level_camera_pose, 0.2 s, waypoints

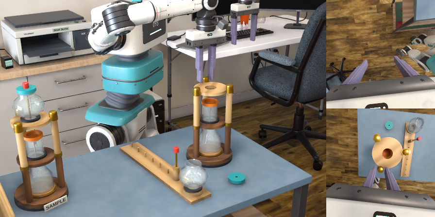R 133 506 1482, 0 100 0, -90 0 -44, 31. L 352 521 2034, 0 100 1, -85 0 -53, 100. Base. Camera 779, -1 39 92, 100 2 0
R533627621500600500410500456031 L588630758500600501415500447100 B500500500

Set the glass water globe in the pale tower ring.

R533624620
